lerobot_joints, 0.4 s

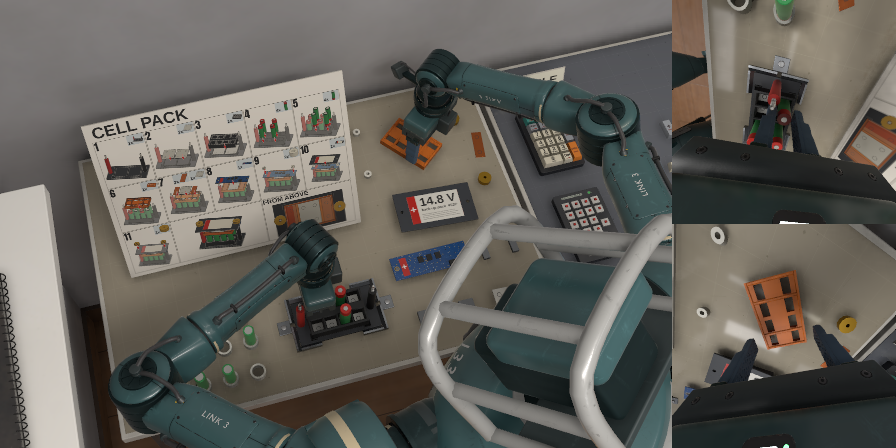R joints 79 24 -104 52 -86 70 1, 591 -220 840, 0 0 -100, 46 -89 0, 78. L joints 66 35 -87 109 68 -86 -28, 395 111 868, 0 0 -100, 98 -20 0, 22. Torso joints 436. Base. Camera -48 318 2144, 39 -21 -90, -46 -89 2
{"right_j1.pos": 79.4, "right_j2.pos": 23.9, "right_j3.pos": -104.1, "right_j4.pos": 51.9, "right_j5.pos": -86.3, "right_j6.pos": 69.8, "right_j7.pos": 1.5, "right_grip.pos": 71, "left_j1.pos": 66.1, "left_j2.pos": 35.5, "left_j3.pos": -87.0, "left_j4.pos": 108.7, "left_j5.pos": 67.9, "left_j6.pos": -85.8, "left_j7.pos": -28.0, "left_grip.pos": 20, "t1.pos": 435.6, "forward.pos": 0.0, "left.pos": 0.0, "turn_left.pos": 0.0}

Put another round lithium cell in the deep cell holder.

{"right_j1.pos": 79.4, "right_j2.pos": 23.8, "right_j3.pos": -104.1, "right_j4.pos": 52.0, "right_j5.pos": -86.3, "right_j6.pos": 69.8, "right_j7.pos": 1.6, "right_grip.pos": 71, "left_j1.pos": 71.5, "left_j2.pos": 40.4, "left_j3.pos": -83.6, "left_j4.pos": 114.4, "left_j5.pos": 74.5, "left_j6.pos": -90.4, "left_j7.pos": -24.4, "left_grip.pos": 28, "t1.pos": 435.6, "forward.pos": -0.2, "left.pos": 0.0, "turn_left.pos": 0.0}
